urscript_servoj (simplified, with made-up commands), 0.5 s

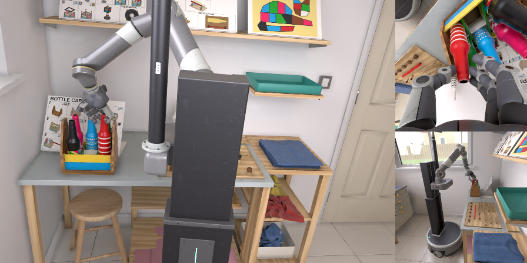R joints -31 42 47 105 -88 76 32, 394 454 277, 44 -13 -89, 50 86 12, 24, tips 0 -22 175, 30 33 178, 0 26 179, -30 33 178. Torso joints 845. Base. Camera -971 51 814, 92 -2 -38, 1 -100 9
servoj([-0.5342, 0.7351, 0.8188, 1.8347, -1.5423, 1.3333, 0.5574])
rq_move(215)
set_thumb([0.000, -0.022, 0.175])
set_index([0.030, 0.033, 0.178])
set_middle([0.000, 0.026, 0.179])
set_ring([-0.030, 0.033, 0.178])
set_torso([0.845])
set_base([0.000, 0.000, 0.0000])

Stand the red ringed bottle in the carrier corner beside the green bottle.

servoj([-0.5503, 0.8039, 0.7973, 1.8428, -1.6065, 1.3030, 0.6357])
rq_move(240)
set_thumb([0.000, -0.009, 0.170])
set_middle([0.000, 0.008, 0.173])
